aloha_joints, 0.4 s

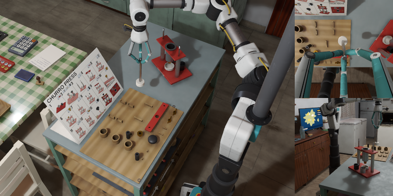R joints 112 42 -103 80 -75 94 -23, 579 -198 320, 0 0 -100, -50 -86 0, 6, tips 0 -8 198, 8 5 199, -9 5 199. Torso joints 463. Base. Camera -22 767 1461, 31 -54 -78, -87 -50 0
[1.947, 0.726, -1.798, 1.390, -1.307, 1.641, -0.402, 0.04, 0.000, -0.008, 0.198, 0.008, 0.005, 0.199, -0.009, 0.005, 0.199, 0.463, 0.000, 0.000, 0.000]

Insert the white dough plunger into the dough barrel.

[2.003, 0.902, -1.797, 1.347, -1.346, 1.739, -0.609, 0.03, 0.000, 0.005, 0.193, -0.011, -0.006, 0.190, 0.009, -0.005, 0.191, 0.463, 0.000, 0.000, 0.000]
